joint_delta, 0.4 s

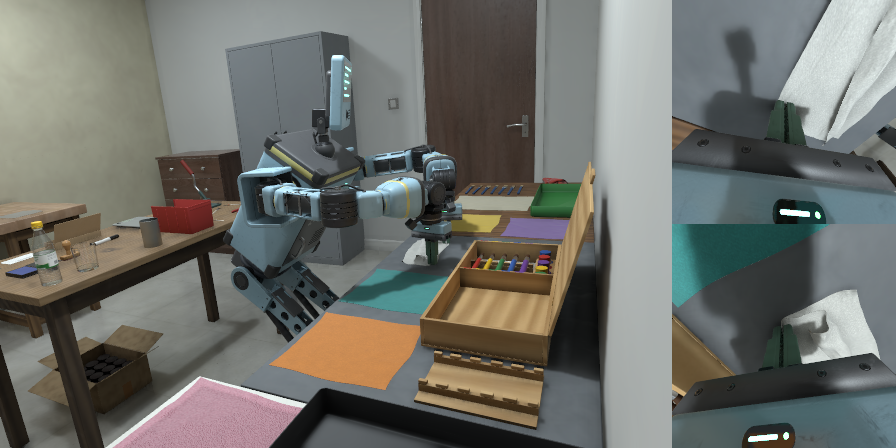R joints 126 30 -93 92 -89 87 -14, 556 -131 14, 0 0 -100, -97 23 0, 2. L joints 131 23 -99 91 -85 83 -8, 546 82 14, 0 0 -100, -97 -25 0, 3. Torso joints 276. Base. Camera 928 -1428 495, -46 85 -25, 89 45 -9

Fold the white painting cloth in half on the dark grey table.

R503499502501503505502503 L503502502504502503502502 B500500500
